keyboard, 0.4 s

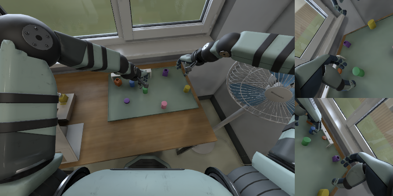R 182 445 453, 0 100 1, -41 -1 91, 46, tips 12 10 104, 20 69 106, 5 69 105, -9 33 55. L -27 519 428, -1 100 -1, -44 -1 -90, 45, tips 13 -10 105, 20 -68 105, 5 -69 105, -8 -34 56. Base. Head 0 57. Camera 1398, 0 84 54, 100 0 0

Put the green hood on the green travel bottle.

L> d5 f32 w12 q4
